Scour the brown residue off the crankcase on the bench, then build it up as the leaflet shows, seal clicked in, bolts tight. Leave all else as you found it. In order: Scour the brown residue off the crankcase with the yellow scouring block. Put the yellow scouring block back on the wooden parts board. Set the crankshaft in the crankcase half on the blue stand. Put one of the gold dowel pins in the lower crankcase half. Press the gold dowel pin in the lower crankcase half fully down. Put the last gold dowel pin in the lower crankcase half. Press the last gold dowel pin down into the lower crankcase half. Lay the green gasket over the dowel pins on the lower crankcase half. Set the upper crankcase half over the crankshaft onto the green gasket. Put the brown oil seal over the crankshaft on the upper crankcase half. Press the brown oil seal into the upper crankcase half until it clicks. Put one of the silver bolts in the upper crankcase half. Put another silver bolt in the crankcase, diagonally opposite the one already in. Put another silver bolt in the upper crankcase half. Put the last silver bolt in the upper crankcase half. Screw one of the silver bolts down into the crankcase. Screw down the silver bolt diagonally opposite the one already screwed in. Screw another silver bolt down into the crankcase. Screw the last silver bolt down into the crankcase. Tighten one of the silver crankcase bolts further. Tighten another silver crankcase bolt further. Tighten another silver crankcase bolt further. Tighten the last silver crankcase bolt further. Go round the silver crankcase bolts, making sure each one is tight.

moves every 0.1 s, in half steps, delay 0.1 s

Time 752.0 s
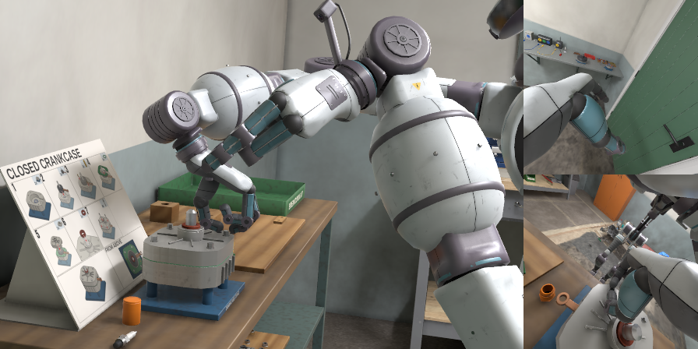C510 R487599649500600500600500498000t524542633i527571636m509554593e536529720 L490537503422561513514496599068t521502653i521382655m509446593e583596475

R497500499500554500500t500504500i500499500e519504538
R497500502500554500500t500504500
R497500504498530501500t500501499i500498499
Rt501506496i502490495m500500497
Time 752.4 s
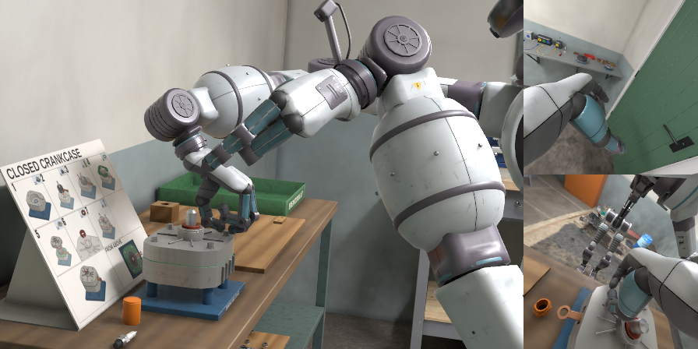C510 R486599649500600501595501469000t524546634i527571636m509554593e538529725 L490537503421561513514496599068t521502653i521382655m509446593e583596475

Rt501503497i501492496m500500496
Rt501505498
R498502501500510500500i501492496m500500496
R498502501500540500500i502492496e514500529
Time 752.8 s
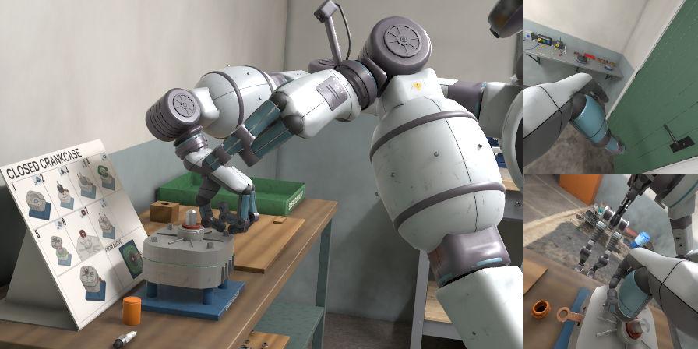C510 R486599648499600500595501468000t525545633i527570636m509554589e539530726 L490537503422561513514496599068t521502653i521382655m509446593e583596475

R497502502500558500500t501506497i502491495m500500497
R497502502499542498500
Rt501508497i502490495m500500498
hold
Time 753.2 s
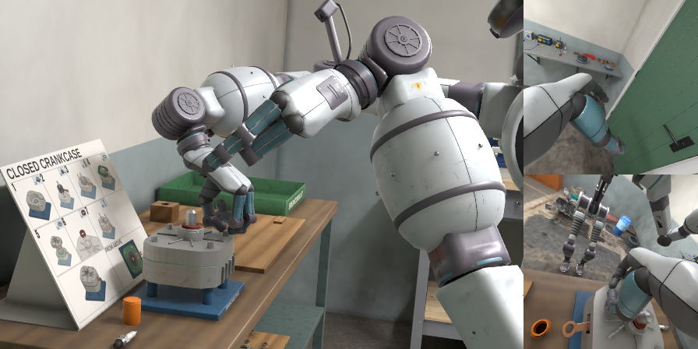C510 R486599648500600500582500443000t525545633i528570636m509554586e542530732 L490537503421561513514496599068t521502653i521382655m509446593e583596475

R498502501500502500500
Rt500509496i501488494m500501498
hold
Rt501510495i502488493
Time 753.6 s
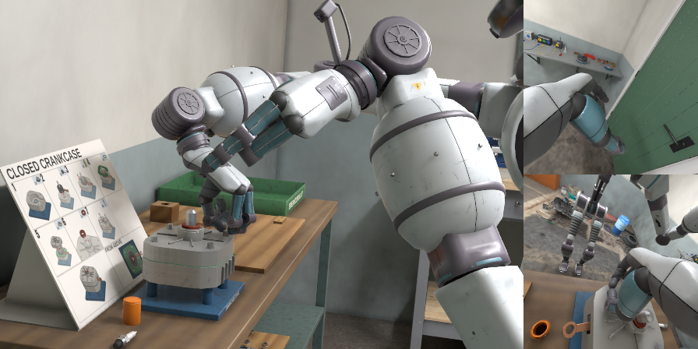C510 R486599648500600500581500442000t525545633i527570636m509555584e542530732 L490537503422561513514496599068t521502653i521382655m509446593e583596475

R498502501500522500500e514494522
R497502502500554500500t501511494i502486492m500500499
R499502503498554501500
R499502503498530501500t501512494i503486492m500500498
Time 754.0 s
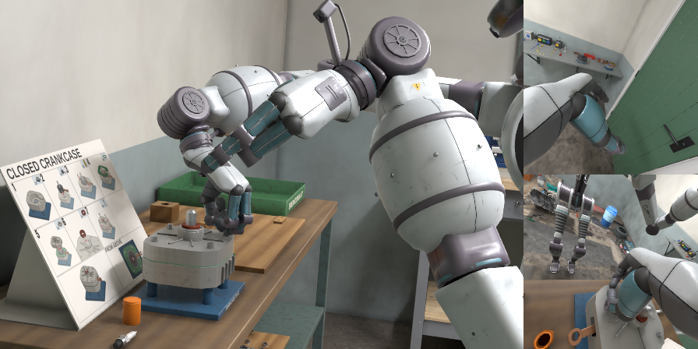C510 R486599648500600501566501425000t525545633i527570636m509555583e545530736 L490537503422561513514496599068t521502653i521382655m509446593e583596475

Rt501513493i503485491
hold
Rt501514492i500485490m500500499
R499502503500508500500e508494510
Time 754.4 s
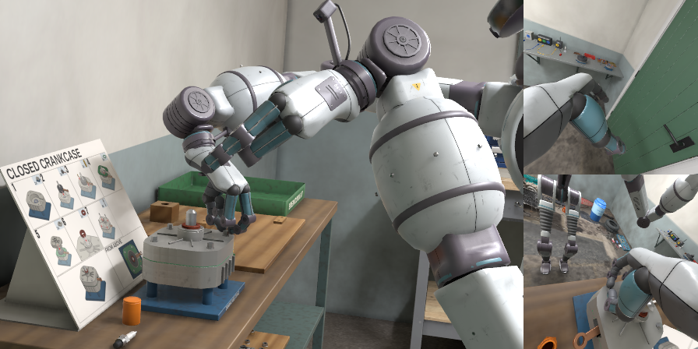C510 R486599648500600500561500420000t524545633i534567636m509555581e547530740 L490537503422561513514496599068t521502653i521382655m509446593e583596475

R499502503500538500500t503515491i498485490m500500498e522486531
R496502500500558500500
R496500500498544501500
Rt502517492m500500499
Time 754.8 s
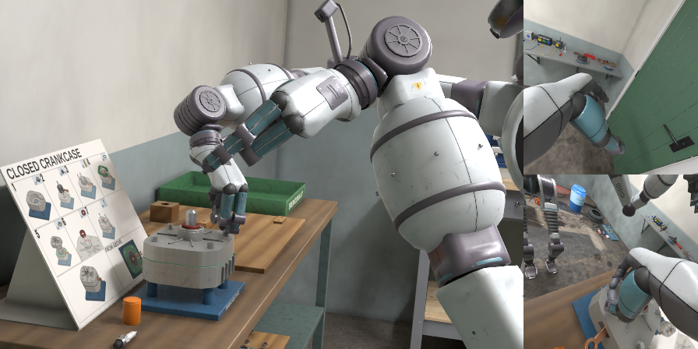C510 R486598648500600501538501407000t525549630i528564633m509556580e550528745 L490537503421561513514496599068t521502653i521382655m509446593e583596475

Ri502488494
hold
R500500500
Rt505511497i502490495
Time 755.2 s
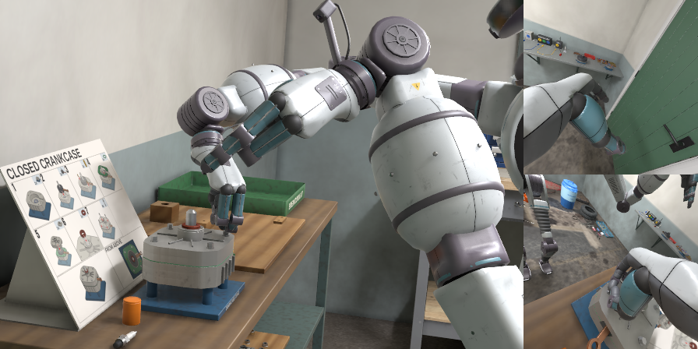C510 R485599649500600500535500406000t521553628i530560632m509556579e552528747 L490537503422561513514496599068t521502653i521382655m509446593e583596475

Rt505507499i500495497
Rt505502501i500499499m500500502
Rt504494504i499508503m500500501
Rt503491504i499511504m500500502
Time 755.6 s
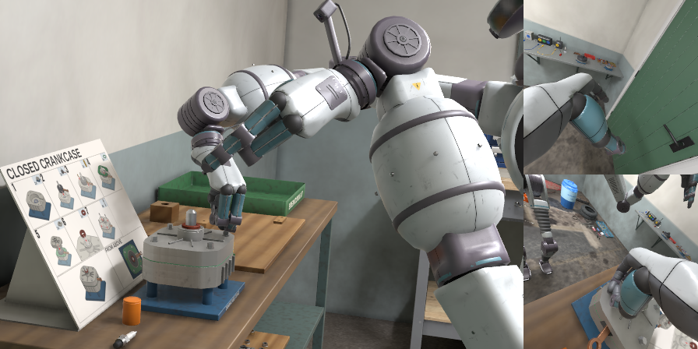C510 R485599649499600500535500406000t519557628i529557631m509555580e552528747 L490537503422561513514496599068t521502653i521382655m509446593e583596475

Rt502486504i499516504m499499507
Rt502484503i499518502m499500507
Rt502487501i499515501m500500508
Rt502492501i498509501m500500507
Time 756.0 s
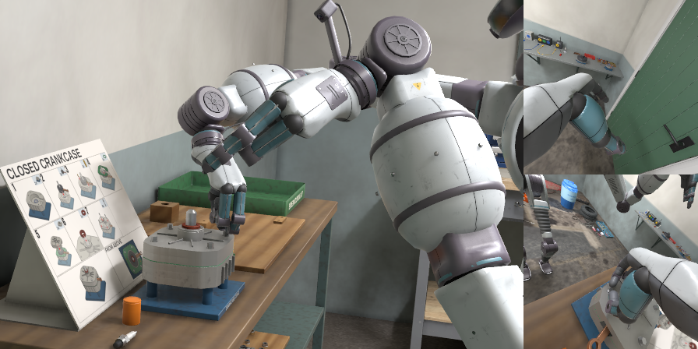C510 R486599649500600500535500406005t521540633i528576635m508555586e552528747 L490537503422561513514496599068t521502653i521382655m509446593e583596475

Rt502498500i499502500m500499506
hold
Ri500499500m500500501
Rt500501500
hold
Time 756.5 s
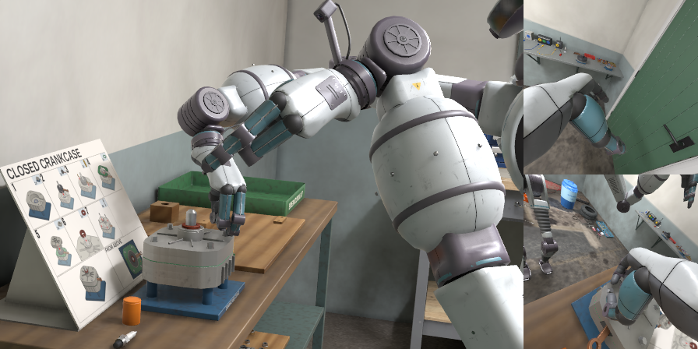C510 R485599649499600500535500406011t524536633i527580636m509554593e552528747 L490537503422561513514496599068t521502653i521382655m509446593e583596475

Ri499499500
R500498500
R500492500
R500488500t501501500
R500486500
R500488500
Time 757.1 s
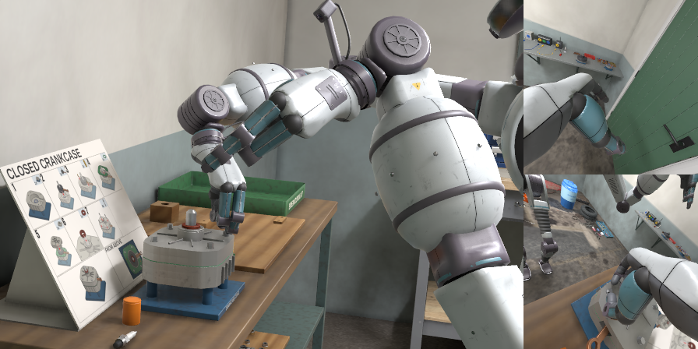C510 R485598649499600500535500406010t524537633i526580636m509554593e552528747 L490537503422561513514496599068t521502653i521382655m509446593e583596475

R500492500
hold
hold
R500500500500492500500
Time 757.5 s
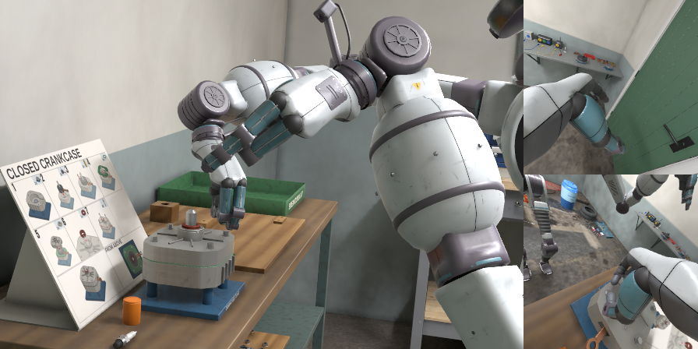C510 R485596649499600500535500406009t524537633i526580636m509554593e552527747 L490537503422561513514496599068t521502653i521382655m509446593e583596475

R500502500500482500500
R501502497500474500500e483504477
R501504497500468500500
R500502500502464499500
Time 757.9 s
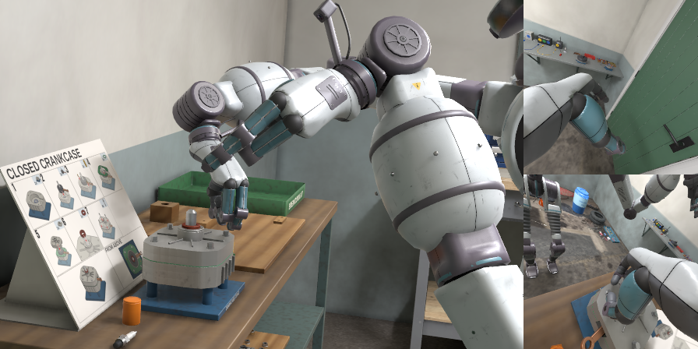C510 R486596649499600500547500412009t524537633i526580636m509554593e550528745 L490537503422561513514496599068t521502653i521382655m509446593e583596475

R500506500502462499500
R502504499502460499500e474502462
R502504499500458500500
R502502499502458499500
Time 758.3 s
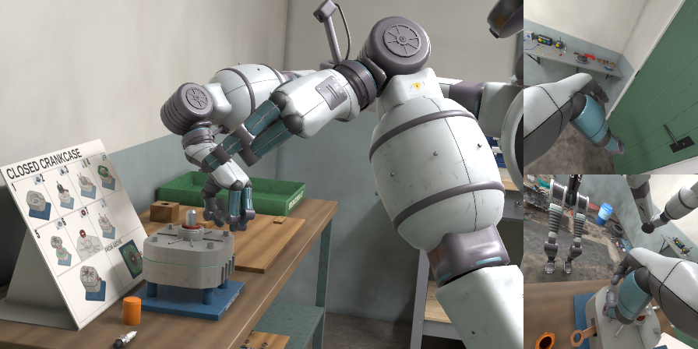C510 R486597649500600500570500428009t524537633i526580636m509554593e546530738 L490537503422561513514496599068t521502653i521382655m509446593e583596475

R501504497502460499500e475504459
R501504497502460499500
R500504500500458500500e479496462
R500504500500458500500
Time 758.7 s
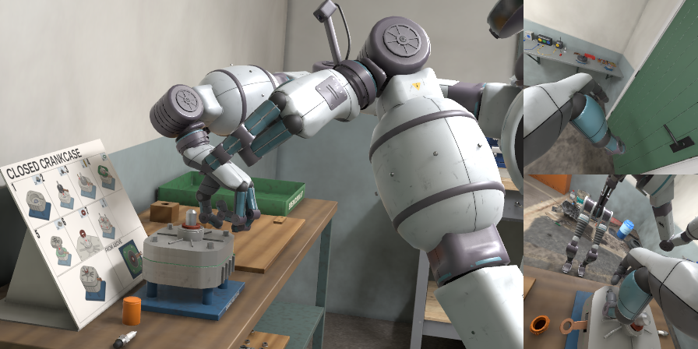C510 R486598648500600499587500451009t524537633i526580636m509554593e541531731 L490537503422561513513496599068t521502653i521382655m509446593e583596475

R502502499503460501500
R502504499503460501500
R502504499502462499500e484496468
R500504500502466499500
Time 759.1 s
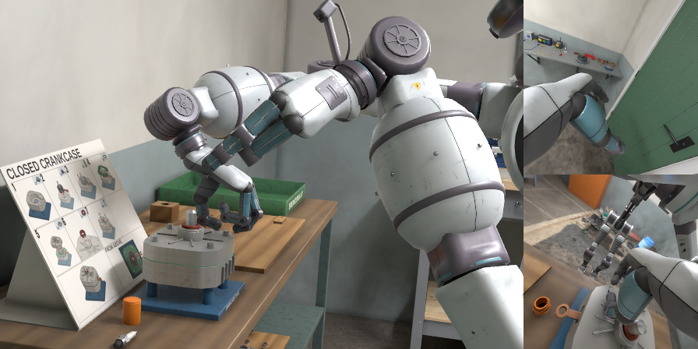C510 R486598648500600500598500478009t524537633i526580636m509554593e538531725 L490537503422561513514496599068t521502653i521382655m509446593e583596475

R500502500500472500500
R502502499500478500500
R502502499500484500500
hold
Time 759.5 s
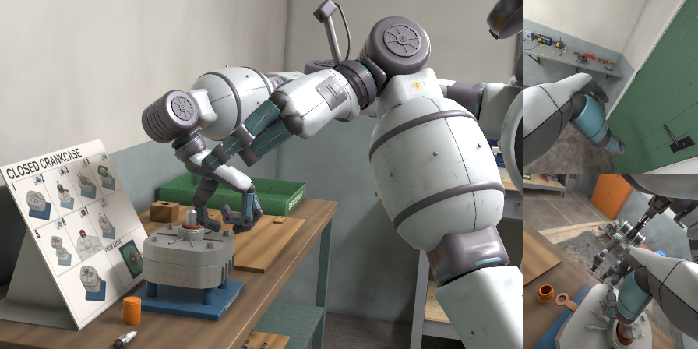C510 R487599648500600499600500497009t524537633i526580636m509554593e536530721 L490537503422561513514496599068t521502653i521382655m509446593e583596475

R500500500
hold
hold
R500500500503500501500t500502500i501496499
Rt500504501i501495500
